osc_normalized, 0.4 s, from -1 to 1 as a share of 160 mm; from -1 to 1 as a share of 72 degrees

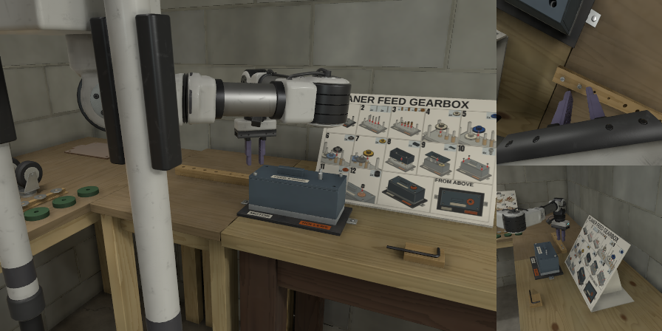R 718 -31 77, 0 1 -100, -64 77 1, 26. Base. Camera -237 -459 399, 86 41 -31, 42 -91 -1

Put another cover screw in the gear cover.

[0.004, 0.000, -0.048, -0.001, 0.001, 0.004, 0.53, 0.000, 0.000, 0.000]
